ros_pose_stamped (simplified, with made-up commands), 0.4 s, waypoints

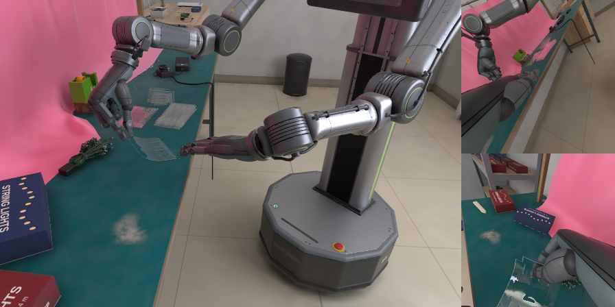R 825 -171 845, -8 38 -92, 98 -14 -14, 0, tips 17 47 149, 20 62 150, 8 53 76, -12 51 68, -26 49 62. L 694 48 760, 12 -19 -97, -2 98 -20, 35, tips 66 -123 88, 32 -170 115, 5 -183 121, -21 -172 116, -47 -146 101. Camera 1132 518 1232, -59 -61 -52, -73 68 3
right_pose: {position: {x: 0.8246, y: -0.1709, z: 0.8445}, orientation: {x: -0.748, y: -0.633, z: -0.096, w: 0.175}}
right_gripper: {position: 0.0000}
right_thumb: {thumb_x: 0.0174, thumb_y: 0.0468, thumb_z: 0.1494}
right_index: {index_x: 0.0196, index_y: 0.0618, index_z: 0.1496}
right_middle: {middle_x: 0.0077, middle_y: 0.0530, middle_z: 0.0764}
right_ring: {ring_x: -0.0116, ring_y: 0.0507, ring_z: 0.0685}
right_little: {little_x: -0.0257, little_y: 0.0487, little_z: 0.0618}
left_pose: {position: {x: 0.6941, y: 0.0485, z: 0.7601}, orientation: {x: -0.016, y: 0.993, z: -0.099, w: 0.060}}
left_gripper: {position: 0.0353}
left_thumb: {thumb_x: 0.0662, thumb_y: -0.1234, thumb_z: 0.0883}
left_index: {index_x: 0.0319, index_y: -0.1702, index_z: 0.1149}
left_middle: {middle_x: 0.0050, middle_y: -0.1828, middle_z: 0.1213}
left_ring: {ring_x: -0.0210, ring_y: -0.1723, ring_z: 0.1158}
left_little: {little_x: -0.0472, little_y: -0.1463, little_z: 0.1012}

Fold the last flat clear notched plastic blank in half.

right_pose: {position: {x: 0.8208, y: -0.1425, z: 0.8525}, orientation: {x: -0.639, y: -0.746, z: -0.117, w: 0.149}}
right_thumb: {thumb_x: 0.0189, thumb_y: 0.0591, thumb_z: 0.1457}
right_index: {index_x: 0.0213, index_y: 0.0537, index_z: 0.1474}
right_middle: {middle_x: 0.0077, middle_y: 0.0531, middle_z: 0.0763}
right_ring: {ring_x: -0.0117, ring_y: 0.0509, ring_z: 0.0684}
right_little: {little_x: -0.0252, little_y: 0.0485, little_z: 0.0619}
left_pose: {position: {x: 0.6938, y: 0.0477, z: 0.7597}, orientation: {x: -0.020, y: 0.993, z: -0.099, w: 0.057}}
left_gripper: {position: 0.0358}
left_thumb: {thumb_x: 0.0665, thumb_y: -0.1234, thumb_z: 0.0881}
left_index: {index_x: 0.0320, index_y: -0.1704, index_z: 0.1157}
left_middle: {middle_x: 0.0052, middle_y: -0.1828, middle_z: 0.1216}
left_ring: {ring_x: -0.0210, ring_y: -0.1718, ring_z: 0.1163}
